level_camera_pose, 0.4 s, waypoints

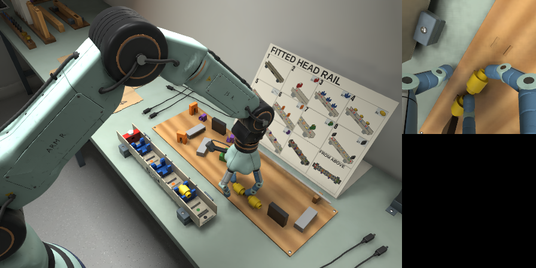R 83 720 567, -11 99 -9, 77 14 63, 50, tips 0 -33 147, 29 16 146, -28 16 146. Base. Camera 752, -1 67 74, 100 2 0
R521680392489599491577514563050t500500500i500500500m500500500 B500500500

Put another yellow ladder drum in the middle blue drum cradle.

R521682392489599491577514563050
